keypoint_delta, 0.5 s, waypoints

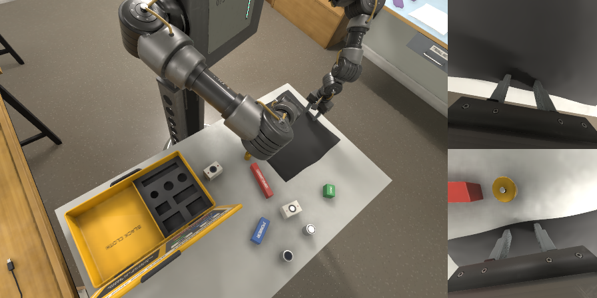R 238 861 478, 0 100 0, -59 0 81, 48. L 508 861 678, 0 100 0, -59 0 81, 48. Camera 875, 8 88 47, 100 -9 0

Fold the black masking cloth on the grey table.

R500503500494500508506500492 L500503500508500490494500510
